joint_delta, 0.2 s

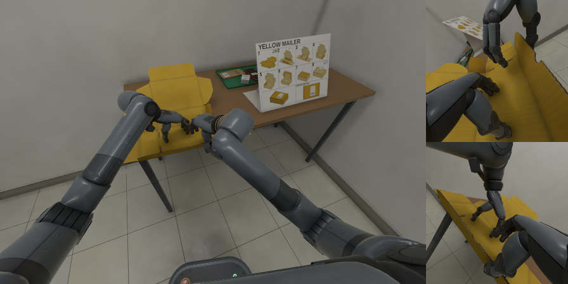R joints 19 21 -34 122 15 -71 20, 546 -11 815, 24 15 -96, 81 52 28, 57, tips 17 8 123, 27 81 125, 6 81 125, -16 81 121. L joints 35 26 -23 96 55 -80 -21, 614 85 768, 1 0 -100, -50 87 -1, 76, tips 16 0 123, 28 -92 125, 6 -94 124, -17 -94 121. Torso joints 506. Base. Head -7 49. Camera 124 -10 1259, 66 -8 -75, -12 -99 0

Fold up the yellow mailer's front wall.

R550463500433449468556483t498512500i500500500m500500500r500500500 L498498493485501503492485t500494501i500502500m500502500r500500500 B500500500
